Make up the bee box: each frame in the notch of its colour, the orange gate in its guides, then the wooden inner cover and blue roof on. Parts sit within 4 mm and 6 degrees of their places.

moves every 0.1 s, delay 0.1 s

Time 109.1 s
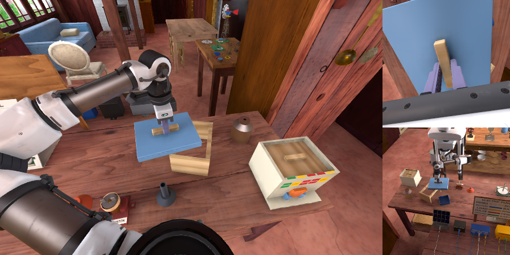C544 R479598347500600500470500595019e416552282

R557500491e521489532
R557499491500502500500e524489533
R557499491500503500500e527489534
R557499491500503499500e529499538
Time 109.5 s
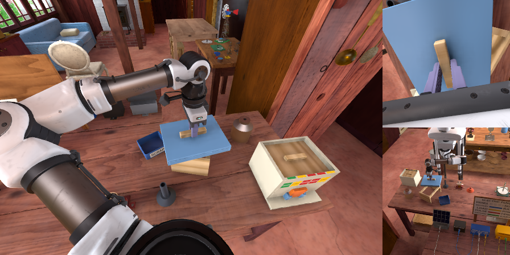C544 R504598343500600500473500596019e426547296

R557500491500503499500e532507541
R557500491500503500500
R556499491500503500500
R556499490e544501533
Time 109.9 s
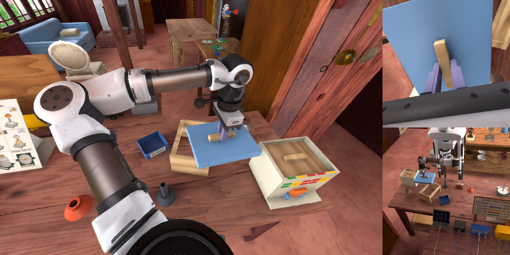C544 R529598339499600499478500597019e441547313

R557499490500502499500e547507533
R557500491500503499500
R556500492500503500500
R556499491501503500500
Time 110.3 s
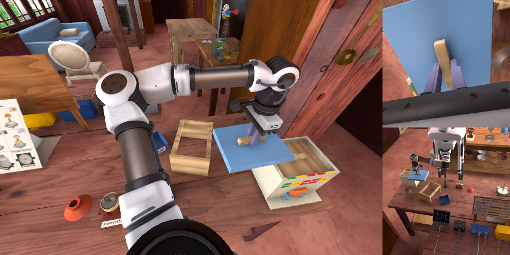C544 R553599335500600499481501598019e462548326

R556499490501503499500e554494513
R556499491500502499500e554495509
R553499492500502499500e552498506
R549499492e548500503
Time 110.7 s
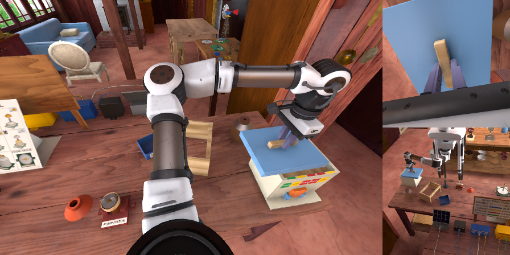C544 R577598331500600499485501599019e485546332

R536499494e535499500
R522499497e522499499
R509499499
R502499500
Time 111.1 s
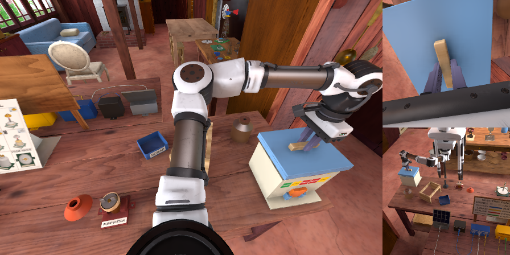C544 R591598328500600500486500599019e501546333

hold
hold
R500504500
R500510500500501500500
R500512500
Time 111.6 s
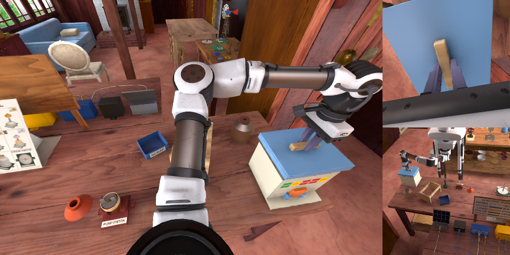C544 R591599328500600500486500599019e502546333

R500512500
R500511500
R500511500
R500510500
